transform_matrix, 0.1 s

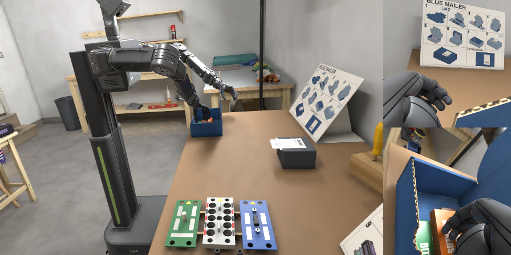R 438 -10 913, -3 -2 -100, 67 74 -4, 40, tips 13 13 105, 18 65 105, 3 65 105, -10 66 102, -23 68 92. L 601 141 980, 10 -76 -64, -99 -13 0, 45, tips 12 -11 105, 18 -68 105, 4 -68 105, -11 -69 102, -23 -70 92. Base. Camera 552 -1204 1360, -13 92 -38, 99 10 -10
right matrix: -0.742 0.670 -0.027 0.438 0.671 0.741 -0.025 -0.010 0.004 -0.037 -0.999 0.913; gripper: 0.040; thumb: 0.013 0.013 0.105; index: 0.018 0.065 0.105; middle: 0.003 0.065 0.105; ring: -0.010 0.066 0.102; little: -0.023 0.068 0.092
left matrix: 0.085 -0.991 0.102 0.601 -0.638 -0.133 -0.758 0.141 0.765 0.000 -0.644 0.980; gripper: 0.045; thumb: 0.012 -0.011 0.105; index: 0.018 -0.068 0.105; middle: 0.004 -0.068 0.105; ring: -0.011 -0.069 0.102; little: -0.023 -0.070 0.092
base: 0.000 0.000 0.000

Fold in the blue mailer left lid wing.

right matrix: -0.739 0.672 -0.039 0.438 0.674 0.738 -0.038 -0.011 0.003 -0.054 -0.999 0.907; gripper: 0.044; thumb: 0.013 0.012 0.105; index: 0.018 0.070 0.106; middle: 0.003 0.068 0.106
left matrix: 0.086 -0.991 0.101 0.600 -0.638 -0.133 -0.759 0.142 0.765 0.000 -0.644 0.979; thumb: 0.012 -0.010 0.105; index: 0.018 -0.067 0.105
